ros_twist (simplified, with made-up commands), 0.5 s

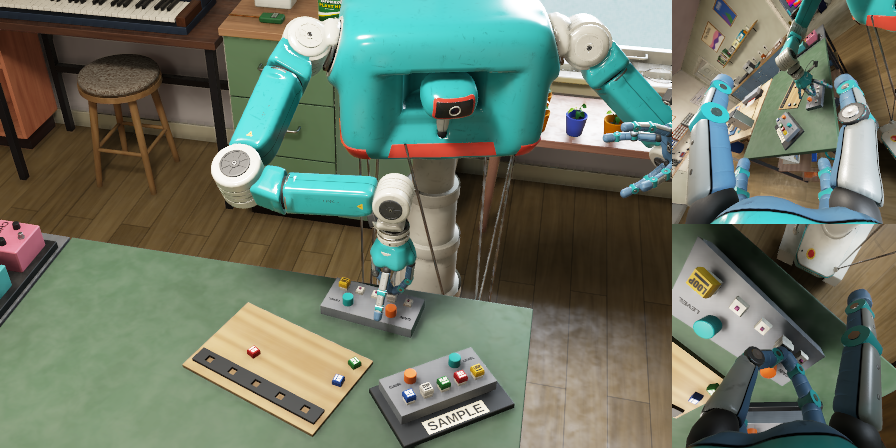R 391 -118 56, 1 1 -100, 39 92 2, 0, tips 0 -3 121, 84 0 118, 0 3 122, -85 0 117. L 367 284 322, 15 -97 -21, -99 -16 3, 126, tips 0 73 123, 73 0 123, 0 -73 123, -73 0 123. Base. Camera 1543 -213 1125, -79 -1 -62, 1 100 -2

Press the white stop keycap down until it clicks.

right_twist: {linear: {x: 0.004, y: 0.003, z: 0.026}, angular: {x: 0.00, y: 0.00, z: 0.00}}
right_gripper: {position: 0.000}
right_thumb: {thumb_x: 0.000, thumb_y: -0.039, thumb_z: 0.036}
right_index: {index_x: 0.016, index_y: 0.000, index_z: -0.010}
right_middle: {middle_x: 0.000, middle_y: 0.042, middle_z: 0.056}
right_ring: {ring_x: -0.008, ring_y: 0.000, ring_z: -0.005}
left_twist: {linear: {x: 0.000, y: 0.000, z: 0.000}, angular: {x: 0.00, y: 0.00, z: 0.00}}
left_gripper: {position: 0.126}
left_thumb: {thumb_x: 0.000, thumb_y: 0.000, thumb_z: 0.000}
left_index: {index_x: 0.000, index_y: 0.000, index_z: 0.000}
left_middle: {middle_x: 0.000, middle_y: 0.000, middle_z: 0.000}
left_ring: {ring_x: 0.000, ring_y: 0.000, ring_z: 0.000}
cmd_vel: {linear: {x: 0.000, y: 0.000}, angular: {z: 0.000}}
